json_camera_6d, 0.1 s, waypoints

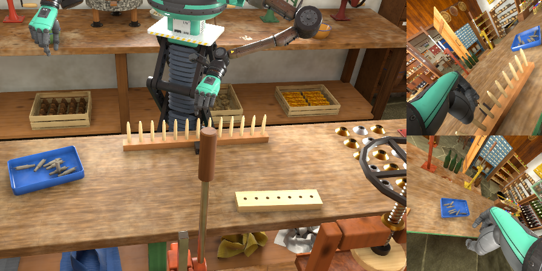R -511 -290 1334, -5 81 59, -22 57 -79, 19, tips 15 23 125, 15 70 125, 6 44 74, -10 41 66, -21 39 59. L -21 -84 1417, -23 92 32, 28 -26 93, 0, tips 21 -44 81, 17 -48 124, 6 -44 74, -10 -41 67, -22 -38 60. Base. Camera 913, 6 -81 -59
{"right": {"position": [-0.511, -0.290, 1.334], "rotation": [0.975, 0.169, -0.144, -0.216, 0.568, -0.794], "gripper": 0.019, "thumb": [0.015, 0.023, 0.125], "index": [0.015, 0.070, 0.125], "middle": [0.006, 0.044, 0.074], "ring": [-0.010, 0.041, 0.066], "little": [-0.021, 0.039, 0.059]}, "left": {"position": [-0.021, -0.084, 1.417], "rotation": [-0.932, -0.305, 0.195, 0.277, -0.257, 0.926], "gripper": 0.000, "thumb": [0.021, -0.044, 0.081], "index": [0.017, -0.048, 0.124], "middle": [0.006, -0.044, 0.074], "ring": [-0.010, -0.041, 0.067], "little": [-0.022, -0.038, 0.060]}, "base": [0.000, 0.000, 0.000]}

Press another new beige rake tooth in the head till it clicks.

{"right": {"position": [-0.512, -0.289, 1.334], "rotation": [0.975, 0.168, -0.146, -0.216, 0.567, -0.795], "gripper": 0.019, "thumb": [0.015, 0.023, 0.125], "index": [0.015, 0.070, 0.126], "middle": [0.006, 0.043, 0.073], "ring": [-0.010, 0.041, 0.065], "little": [-0.021, 0.040, 0.059]}, "left": {"position": [-0.012, -0.078, 1.422], "rotation": [-0.933, -0.301, 0.196, 0.279, -0.264, 0.923], "gripper": 0.000, "thumb": [0.021, -0.044, 0.081], "index": [0.017, -0.048, 0.125], "middle": [0.006, -0.044, 0.074], "ring": [-0.010, -0.041, 0.067], "little": [-0.022, -0.038, 0.060]}, "base": [0.000, 0.000, 0.000]}
